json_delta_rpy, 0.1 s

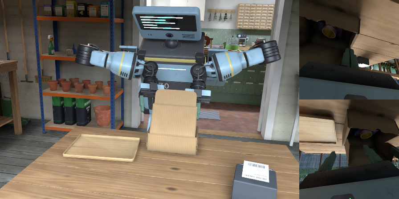R 474 -36 145, 66 20 -73, -40 91 -11, 85. L 480 152 129, 57 0 -82, -3 100 -2, 2. Camera 1634 141 513, -95 -16 -26, -17 98 3

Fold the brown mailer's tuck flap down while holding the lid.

{"right": {"position": {"x": 1.2, "y": -0.7, "z": 0.4}, "rotation": {"roll": -1.4, "pitch": -2.3, "yaw": 5.4}}, "left": {"grip": 0.00}}
